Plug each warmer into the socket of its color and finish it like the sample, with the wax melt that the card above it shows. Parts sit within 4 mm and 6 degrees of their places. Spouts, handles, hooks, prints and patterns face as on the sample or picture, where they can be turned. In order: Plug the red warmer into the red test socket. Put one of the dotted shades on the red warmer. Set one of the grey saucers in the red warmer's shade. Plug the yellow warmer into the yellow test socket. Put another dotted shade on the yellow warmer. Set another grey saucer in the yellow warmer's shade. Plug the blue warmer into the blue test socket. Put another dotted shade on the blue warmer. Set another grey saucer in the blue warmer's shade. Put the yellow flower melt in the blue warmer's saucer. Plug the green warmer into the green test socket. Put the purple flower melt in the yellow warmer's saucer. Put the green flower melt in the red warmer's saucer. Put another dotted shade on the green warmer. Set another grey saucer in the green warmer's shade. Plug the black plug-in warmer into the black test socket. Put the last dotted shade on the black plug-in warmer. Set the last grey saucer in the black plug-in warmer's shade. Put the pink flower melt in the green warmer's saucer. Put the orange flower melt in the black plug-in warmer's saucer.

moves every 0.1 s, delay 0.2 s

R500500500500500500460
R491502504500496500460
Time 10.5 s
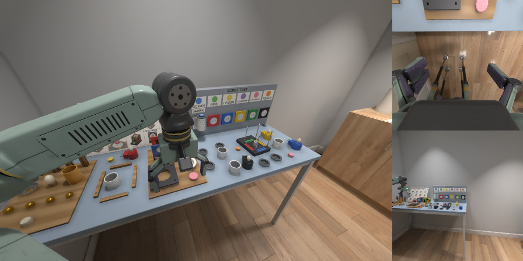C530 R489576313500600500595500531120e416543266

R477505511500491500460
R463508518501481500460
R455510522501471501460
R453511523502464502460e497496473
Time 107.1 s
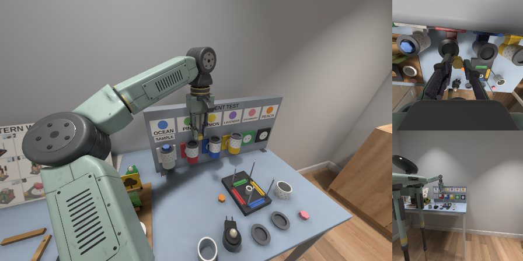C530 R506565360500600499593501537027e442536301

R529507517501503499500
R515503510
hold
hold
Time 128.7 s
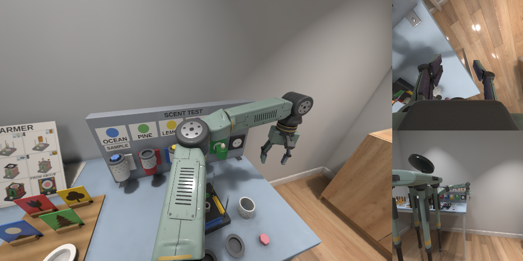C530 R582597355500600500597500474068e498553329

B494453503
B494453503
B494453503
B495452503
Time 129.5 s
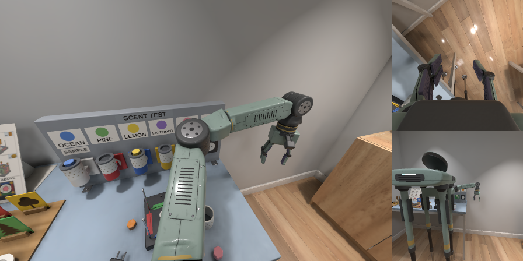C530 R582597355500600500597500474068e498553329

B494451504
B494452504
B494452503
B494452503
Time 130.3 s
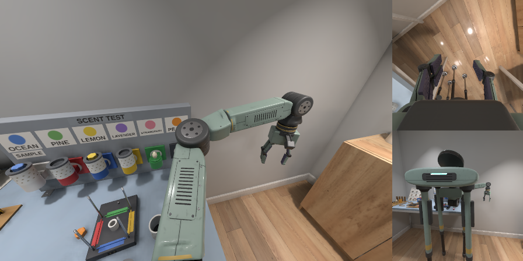C530 R582597355500600500597500474068e498553329

B495455503
B495457503
B495458503
B495459502
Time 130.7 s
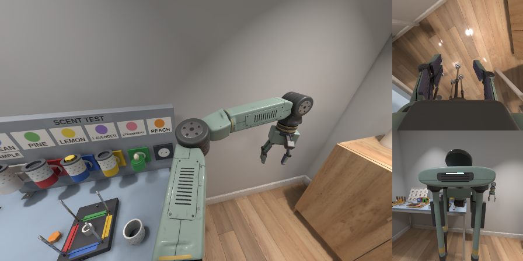C530 R582597355500600500597500474068e498553329

B495460502
B495462502
B495464503
B496465503
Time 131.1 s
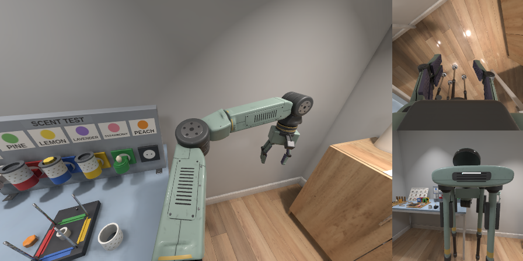C530 R582597355500600500597500474068e498553329

B496467502
B496469502
B496470502
B497472502
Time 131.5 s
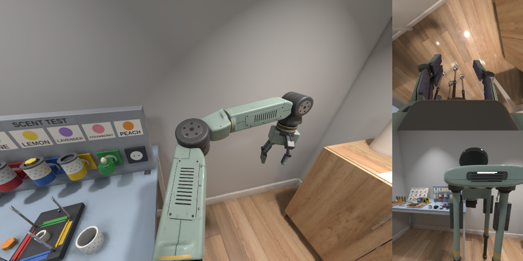C530 R582597355500600500597500474068e498553329

B497474501
B497476502
B497478502
B498480501
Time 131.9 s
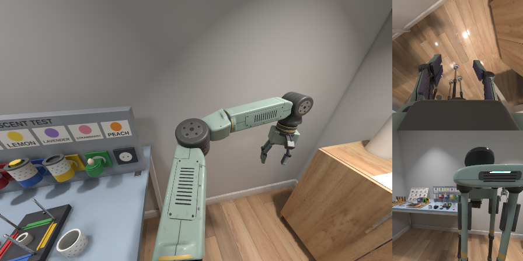C530 R582597355500600500597500474068e498553329

B498482501
B498485501
B498487501
B499489500
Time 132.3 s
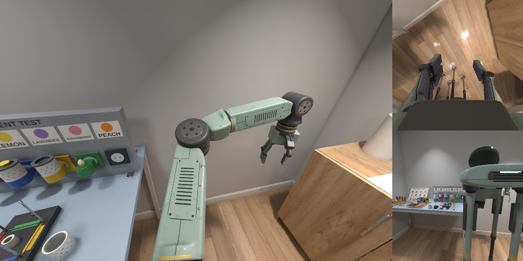C530 R582597355500600500597500474068e499553329

B499491500
B499494501
B500496501
hold
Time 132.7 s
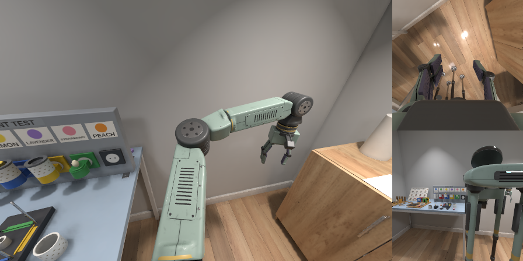C530 R582597355500600500597500474068e498553329

hold
hold
hold
hold
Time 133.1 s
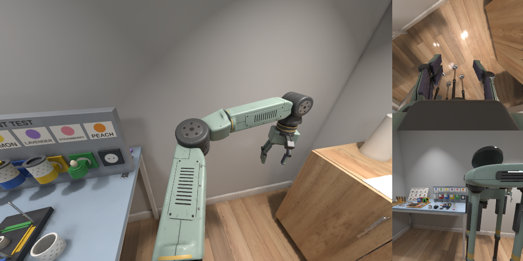C530 R582597355500600500597500474068e498553329

R497506486
R494512470
R492517457
R491518454500501500500
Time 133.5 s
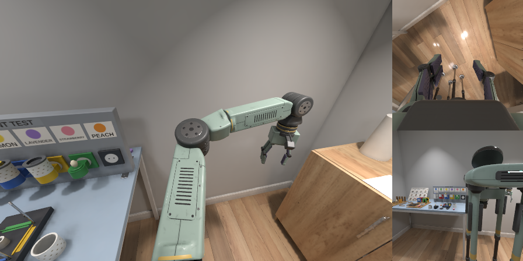C530 R582597354500600500597500475068e497553329

R493516459
R495510472
R497506485
hold
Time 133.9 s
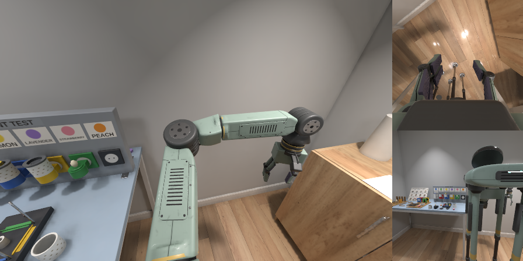C530 R579604336500600501596500474068e489554329

hold
hold
R501500503497500497500
R503500508494499493500
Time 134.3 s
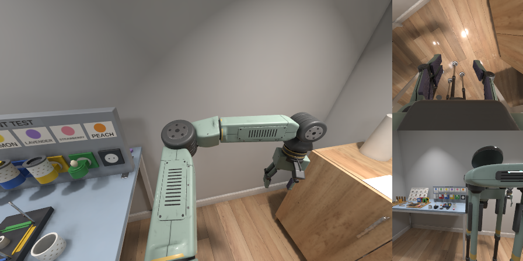C530 R578606332500600500596500474068e488554330

R506499517488498486500
R508497524484498480500
R509494531482498474500
R510489535482497470500
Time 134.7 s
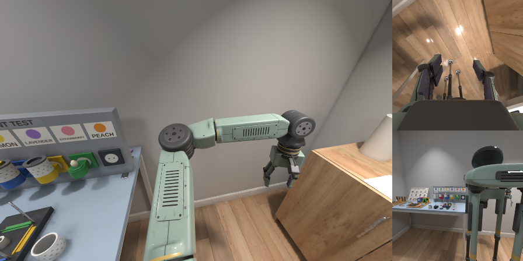C530 R579606336510599492596488475068e485559331

R509484539484495467500
R507481539488494467500
R506477540491493466500
R506475539492492466500
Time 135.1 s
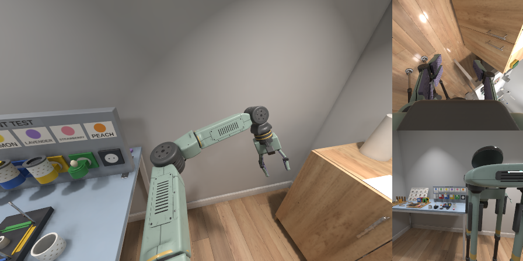C530 R583601350548582469583446487068e475579332

R505472539493491465500
R504469537494490465500
R503466534495489465500
R502464532495489465500
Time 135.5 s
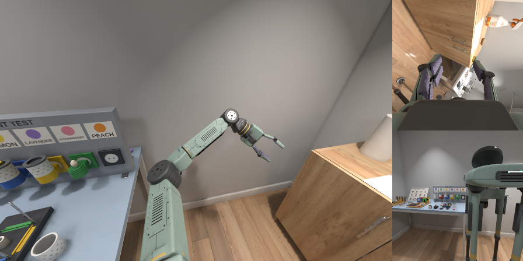C530 R585593364580551468554416501068e471598330

R501463529495488465500
R500463527494487466500
R498465523492486467500
R494466522490486467500
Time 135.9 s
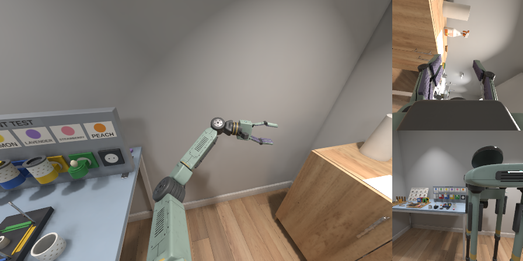C530 R586579378598504479507401513068e475616326

R490470522487485468500
R486473522485485470500
R482478521483485471500
R478482522481485472500
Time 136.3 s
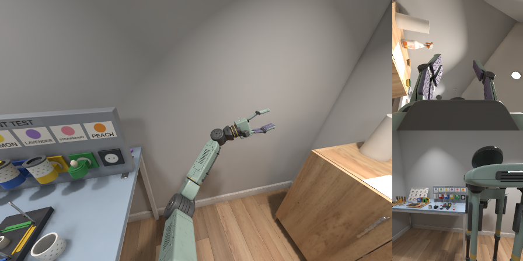C530 R583563390589454504454414522068e485632319

R473485522478486473500
R469484522477488474500
R465482520477489474500e545516478
R462480519478490473500
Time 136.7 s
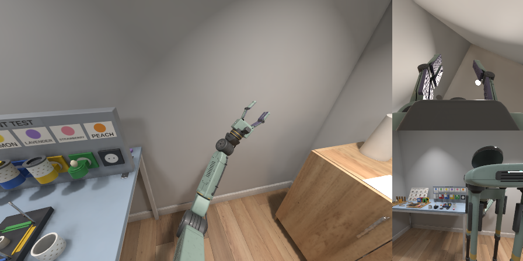C530 R574556400561430537421445528068e497645310

R460481516480492473500
R461484514483494475500
R461488512484494475500
R463493510485493476500
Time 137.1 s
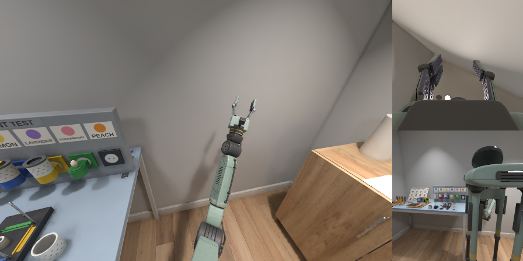C530 R560551408533429562406481527068e513649303

R463499508484493475500e552484486
R460505507482492472500e552479487
R460510504480492471500e550474487
R462513501479491470500e548469489
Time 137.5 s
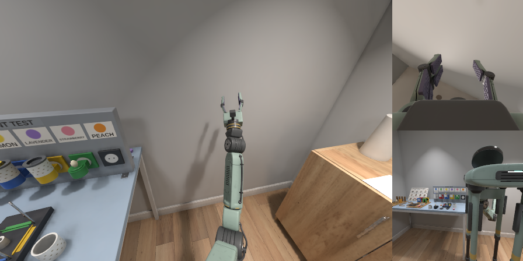C530 R542548414501442581404523517068e532645298

R463515496479490471500e543465493
R463516492479489471500e538461497
R462516488478489471500e533455501
R461516485477489472500e529450505
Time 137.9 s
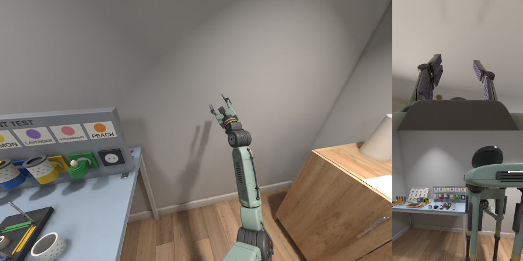C530 R526555415472473592420560494068e549634294

R462520482476489474500e523448508
R463525480474490475500e516446512
R468530480472492478500e509447514
R471535479470493480500e502449517
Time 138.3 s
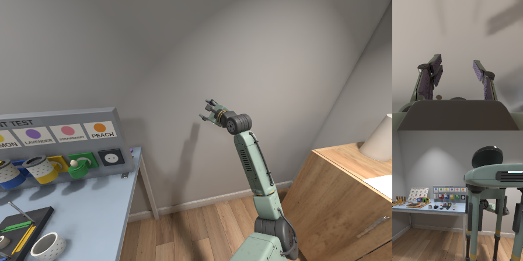C530 R512562411458511590447577465068e561616296

R475540478468495482500e495455519
R479542477467497482500e488459522
R480542476467499483500e484457523
R482540475468500483500
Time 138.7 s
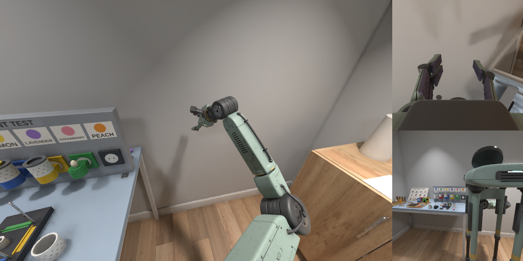C530 R498577401460562567478565427068e562596302

R482537472468500482500e475464523
R481533470469499482500e472459522
R484524474475499484500e475459516
R489515480482499488500e480470511
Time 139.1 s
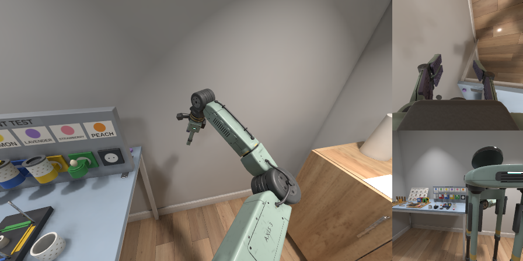C530 R490593391479593531491529405068e554580312

R494507489490499494500e488484506
hold
R500500500500500500500
hold
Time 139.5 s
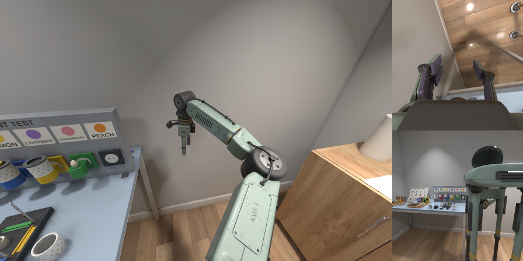C530 R485601382496600504495504400068e546568317

R498500499500500500476
R491502495e499493499
R481504491e498486498
R473506486e495478498
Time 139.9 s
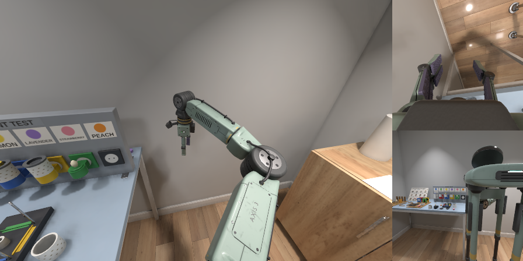C530 R485601382496600504495503400068e546568317

R470507485e493482500
R474506487
R481504491
R491502495
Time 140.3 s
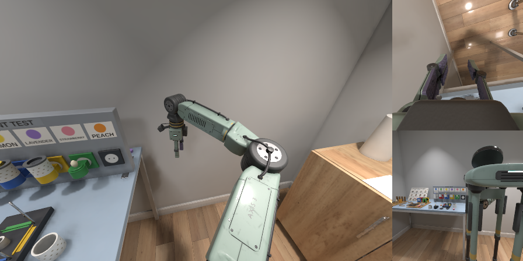C530 R477603378496600503495503400045e544561316

hold
hold
hold
hold
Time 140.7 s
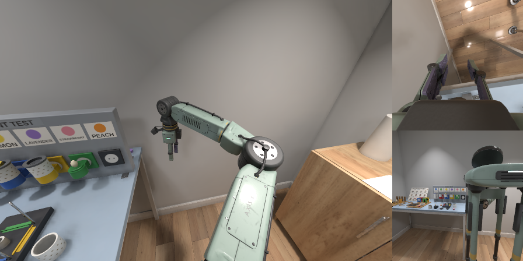C530 R471605375496600503495503400044e542561317

B502497504
B505491510
B509484518
B513478525
B516472532
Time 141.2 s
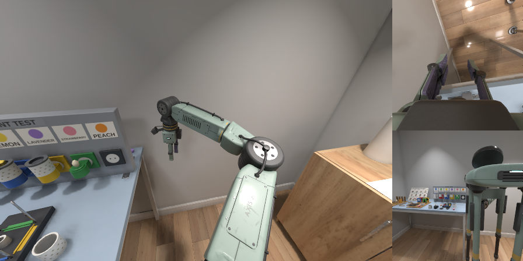C530 R471605375496600503495503400044e543561317

B519467538
B521464542
B524461546
B525459548
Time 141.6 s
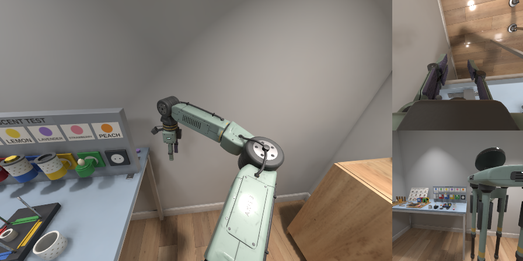C530 R471605375496600503495503400044e543561315

B525458548
B525458549
B524459548
B522463544
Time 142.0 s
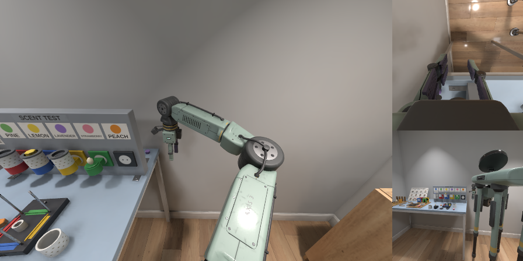C530 R471605375496600503495503400044e543561315

B520467539
B518470535
B515475529
B511481522
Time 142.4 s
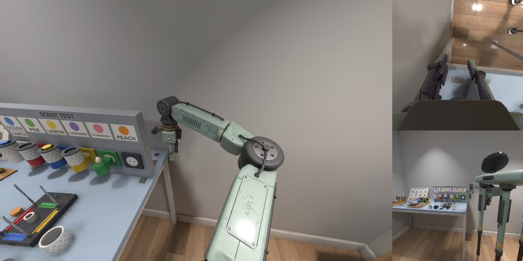C530 R471605375496600503495503400044e543561316

B507487515
hold
hold
hold
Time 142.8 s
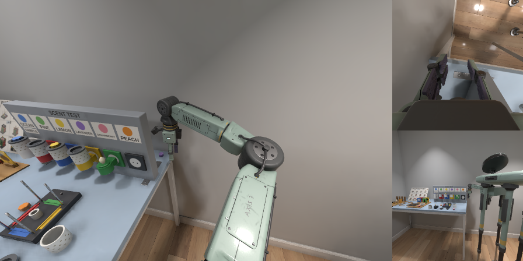C530 R471605375496600503495503400044e542561317

hold
hold
hold
R490501506500492499500
R481502512500483497500
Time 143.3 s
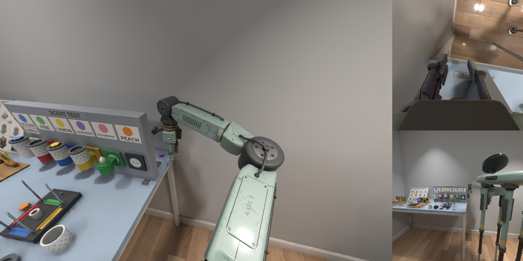C530 R471605375496600503495503400044e542561317

R476503516500469495500
R477503516501458494500e468501517
R478503516502453493500e471500513
R478503517503451493500e472498511
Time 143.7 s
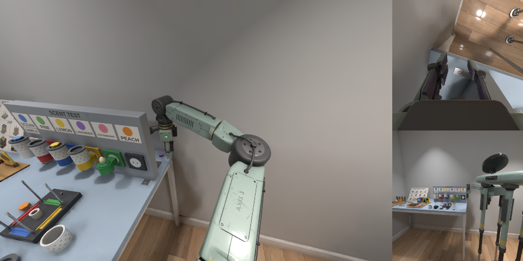C530 R464605379499600502519503402044e535562322

R479504518504451494500e477501509
R480503518505456495500e481502507
R481503516504469497500e483502506
R483503513503483498500
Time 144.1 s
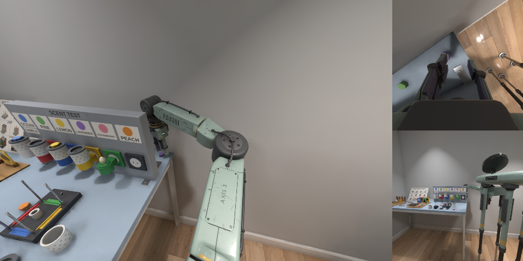C530 R456607386505600507577501436044e523562327

R490502508
hold
R501500500500500501500
hold
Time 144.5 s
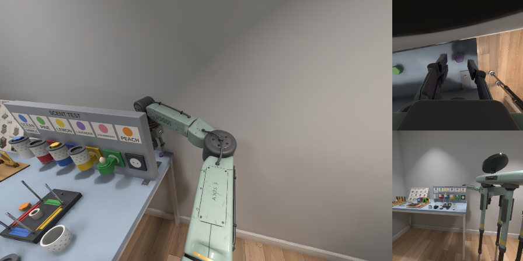C530 R449608391506599513592500462044e516563329

R500500500500500500500
hold
hold
hold
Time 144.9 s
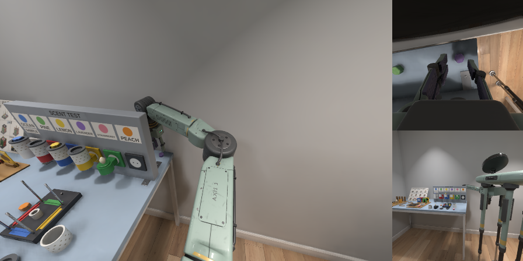C530 R449608391505599513592500462044e517563329

R500500500500500500493
hold
hold
hold
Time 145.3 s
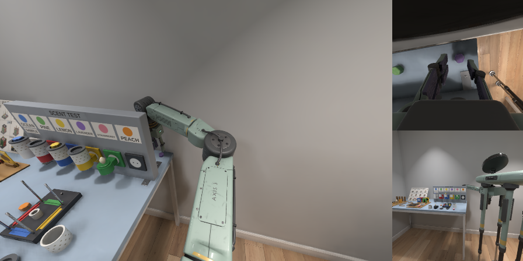C530 R449608391505599513592500462040e517563329

R501503500499497500500
R503509500499492501500
R504515501498488501500
R504517501497486501500
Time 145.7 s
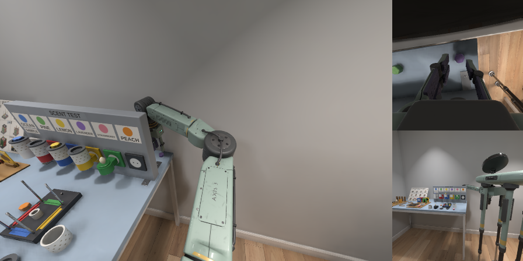C530 R449609391505599512594500465037e517563329

R502516500497488500500
R501513500499492500500
R500508500
R500504500500499500500
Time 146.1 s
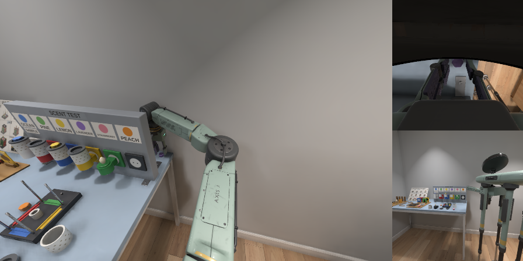C530 R451615391502600510598500481037e519568330

hold
hold
R500500500500500500488
hold
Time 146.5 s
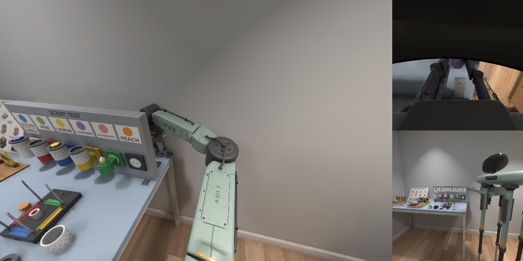C530 R451617391502600510599500483037e519569330

hold
hold
R500498500
R502490499
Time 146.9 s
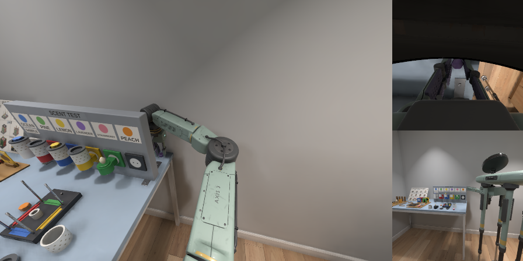C530 R451617391502600510599500483027e519569330

R506480497e505489496
R519472493e515483492
R531467487e526482487
R539469479e536484482
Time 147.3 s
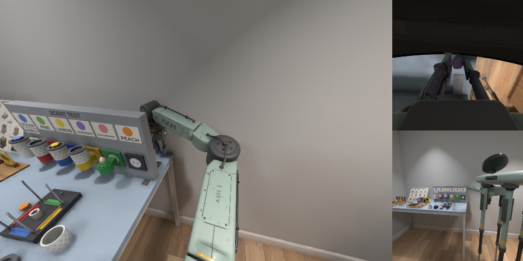C530 R452612391502600510599500483026e520567329

R539474471499501500500
R532478462
R522479454
R511481450e528488478
